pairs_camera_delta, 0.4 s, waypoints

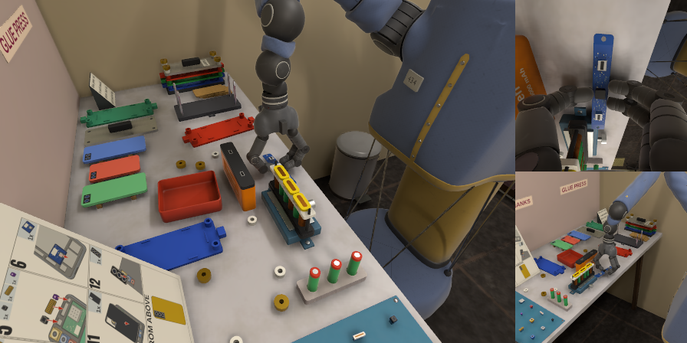R 56 -8 791, 9 83 55, 93 -26 25, 21, tips 0 -23 158, 15 20 160, -15 20 160. Camera 530, -2 -75 -66

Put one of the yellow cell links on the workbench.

position x=+0 y=+0 z=+0 grip=+9 thumb thumb_x=+0 thumb_y=-4 thumb_z=+0 index index_x=+0 index_y=+5 index_z=+0 middle middle_x=+0 middle_y=+5 middle_z=+0
